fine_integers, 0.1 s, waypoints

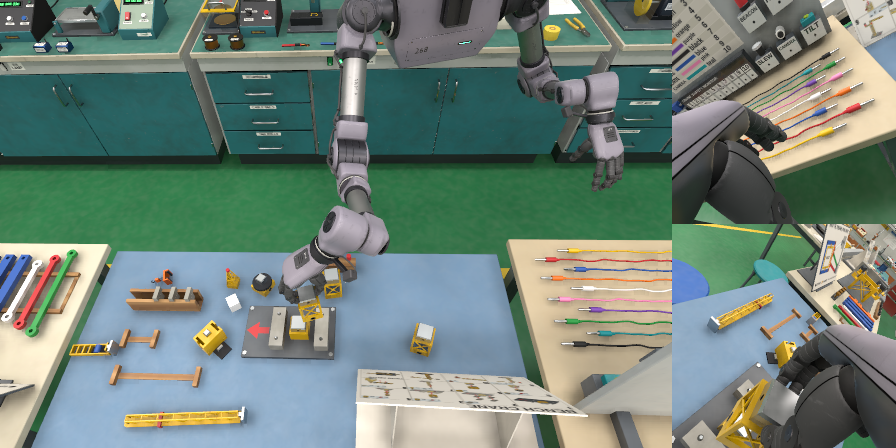R 564 -497 967, -1 4 -100, 0 -100 -4, 34, tips 15 22 124, 23 70 125, 5 70 125, -12 43 56, -28 40 51. L 396 329 968, 0 0 -100, -100 0 0, 96, tips 15 12 123, 26 -105 124, 5 -106 125, -16 -106 122, -40 -102 103. Base. Camera 1028 -508 1802, -61 12 -79, 24 97 -4
56389,-49706,96670,-31043,71,203,3370,1467,2171,12417,2258,7042,12531,500,7041,12512,-1175,4263,5585,-2778,4031,5070,39550,32942,96842,22159,-22248,44,9600,1506,1202,12308,2592,-10546,12442,500,-10624,12529,-1612,-10634,12168,-3973,-10206,10316,0,0,0

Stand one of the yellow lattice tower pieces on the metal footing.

54704,-52367,92693,-31152,3216,75,1870,1677,4494,11761,2159,5852,12236,500,5848,12113,-1165,4267,5577,-2747,3997,5093,39583,32955,96874,22159,-22249,48,9600,1500,1197,12309,2592,-10542,12444,500,-10618,12530,-1612,-10633,12168,-3972,-10201,10319,6,-12,1
